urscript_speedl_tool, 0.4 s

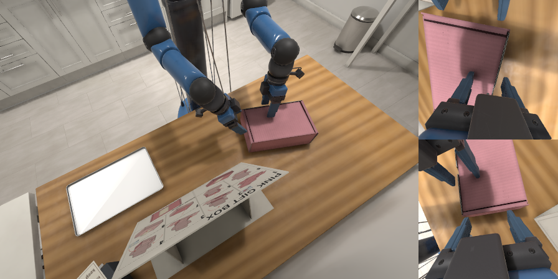R 74 599 407, 54 84 10, 14 3 -99, 80. L 191 609 471, -4 99 -16, -14 15 98, 62. Base. Camera 692, -6 87 48, 100 6 0

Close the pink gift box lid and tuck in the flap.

speedl(in_tool([0.021, -0.001, -0.050, 0.00, 0.00, 0.00]), a=5) # right
rq_move(37) # right
speedl(in_tool([-0.007, -0.007, -0.051, 0.00, 0.00, 0.00]), a=5) # left
rq_move(88) # left
set_base([0.000, 0.000, 0.000])
